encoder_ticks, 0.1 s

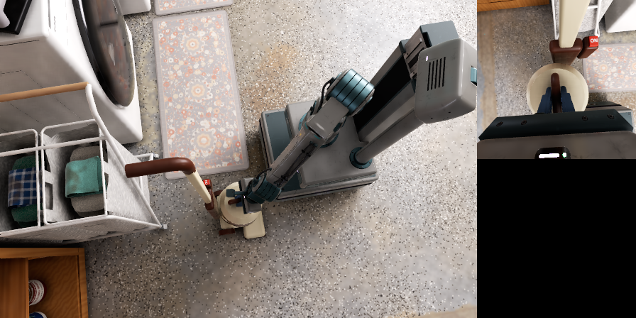R joints -62 10 -23 122 -19 33 55, 434 252 626, 37 0 -93, 0 -100 0, 16. Torso joints 118. Camera 461 410 1851, -4 -24 -97, -99 17 0
1343,2161,1788,3441,1831,2422,2669,16,118

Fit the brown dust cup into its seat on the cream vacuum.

1369,2143,1779,3469,1831,2405,2635,0,118
